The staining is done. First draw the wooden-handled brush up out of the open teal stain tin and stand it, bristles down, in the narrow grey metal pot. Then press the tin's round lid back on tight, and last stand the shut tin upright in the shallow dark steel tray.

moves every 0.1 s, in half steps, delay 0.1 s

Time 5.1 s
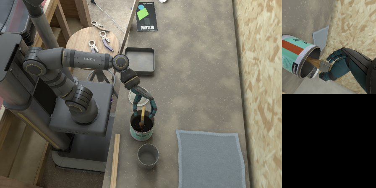C564 R509712329492553415600500491039t513513605i518565606m503566605e408683369

R501504494t500510500i500487500m500488500
Rt500510500i500488500m500488500
Rt500509500i500493500m500494500
Rt500504500i500496500m500496500
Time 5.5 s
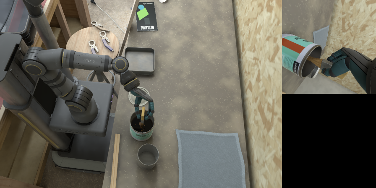C564 R509712328492552415600500491013t513526605i518551606m503551606e408683370

Rt501506498i500494498m500497499
Rt502519491i499485493m500492496
Rt504529485i499479489m500489494
Rt503525488i499483492m501491496
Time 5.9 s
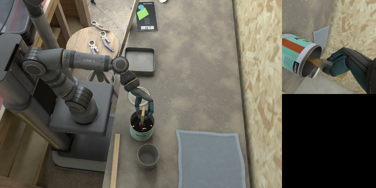C564 R509712328492552415600500491007t513529604i518547605m503548605e408683370

Rt504528486i499481490m501491495
Ri501480490
Rt502526487m500493496
R501496494504500500500t502524489i499483492m500493497
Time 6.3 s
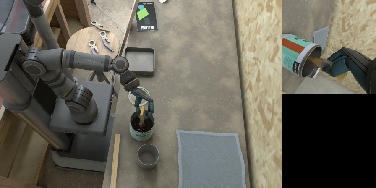C564 R509712328492552415600500491006t514529604i517548605m503548604e408683370

R500490484513500500500t501521490i499484493m500494497
R499480468528500499500t501520492i497486494
R497472451545500497500t502518493i495489495
R497464437559500495500t503517493m501494497
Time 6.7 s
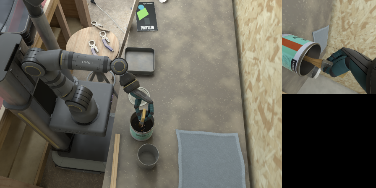C564 R508711325492560420600500490007t512529604i518548605m503549605e408683368

R497458426569500494500t503517494
R496450418572500493500t503518493i500487495
R494442413574500494500t503522491i500484493m501493497
R493436415574500494500t503523490
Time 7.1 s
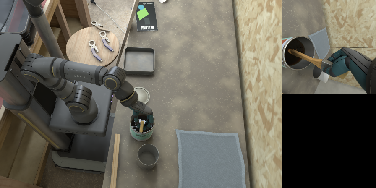C564 R507705314495586449600500490007t512529604i517548605m503548604e410681361

R496434418573500496500t503525489i500482492m500491497
R498454444571500495500m500492497
R501492480570500492500
R503534515570500492500t504523490i498485493
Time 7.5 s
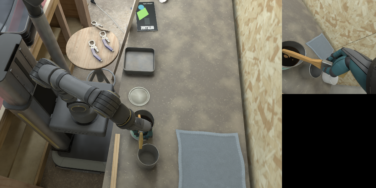C564 R506696304498599488600501490006t512529604i520546605m503548605e422678353

R503566538572500493500t504520492i497488494m500492496
R503580545566500495500t504517494i496490496m500494497
R505582541557500494500t504515495i496492496
R504576531543500496500t504514496i498492497m500495498
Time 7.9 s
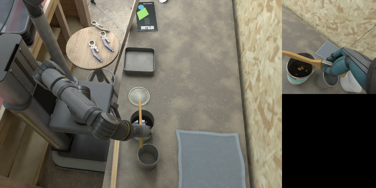C564 R507706311502596526600500491007t512528604i519547605m503548605e425677351

R503566520528500499500t503513496
R502548510516500500500t503515495i499490496e493502492
hold
hold
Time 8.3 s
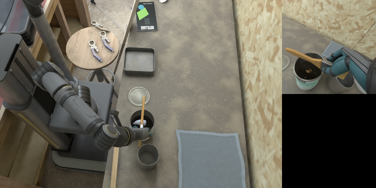C564 R507716314504591542600500491007t512528604i519548605m503548605e424678350

Ri498489496
hold
hold
R502500501t502508498i500494498m500497499
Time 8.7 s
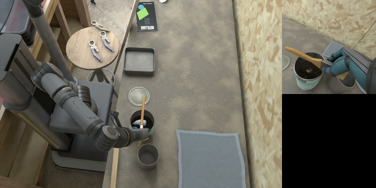C564 R507717315504591542600500491007t512528604i517548605m503548605e424678349

Rt501500500i501500500m500501500
Rt500499500i501501500
Rt500499500i500502500m500502500
R501500498t500498500i500502500m500502500
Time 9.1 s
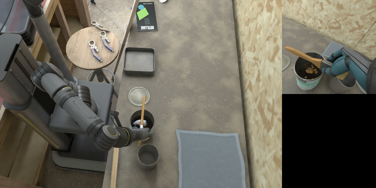C564 R507717315504591542600500491011t512526605i518549606m503549605e424678349

Rt500498500i500503500m500503500
Rt500492500i500509500m500509500
Rt500487500i500514500m500514500
Rt500484500i500517500m500517500
